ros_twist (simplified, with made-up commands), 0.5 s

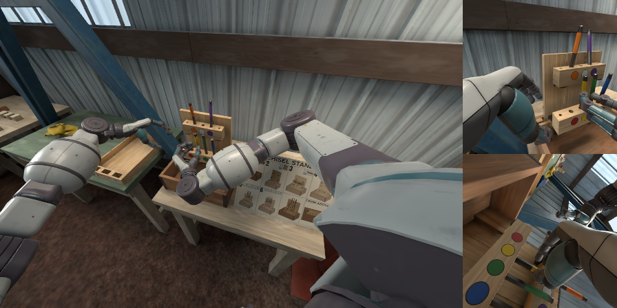R 684 -186 245, 63 -78 3, 78 63 -1, 19, tips 21 38 153, 30 78 154, 6 77 154. L 810 -77 259, -30 -56 -77, -53 77 -36, 69, tips 21 -13 153, 30 -102 154, 6 -103 154. Base. Head -32 44. Camera 121 -44 735, 61 -38 -69, -53 -85 0

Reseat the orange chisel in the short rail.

right_twist: {linear: {x: 0.000, y: 0.018, z: 0.158}, angular: {x: -0.06, y: -0.10, z: 0.22}}
right_gripper: {position: 0.019}
right_thumb: {thumb_x: 0.000, thumb_y: 0.000, thumb_z: 0.000}
right_index: {index_x: 0.000, index_y: 0.000, index_z: 0.000}
right_middle: {middle_x: 0.000, middle_y: 0.000, middle_z: 0.000}
left_twist: {linear: {x: 0.000, y: 0.000, z: 0.000}, angular: {x: 0.00, y: 0.00, z: 0.00}}
left_gripper: {position: 0.069}
left_thumb: {thumb_x: 0.000, thumb_y: 0.000, thumb_z: 0.000}
left_index: {index_x: 0.000, index_y: 0.000, index_z: 0.000}
left_middle: {middle_x: 0.000, middle_y: 0.000, middle_z: 0.000}
cmd_vel: {linear: {x: 0.000, y: 0.000}, angular: {z: 0.000}}
head: {pan: 0.00, tilt: 0.00}
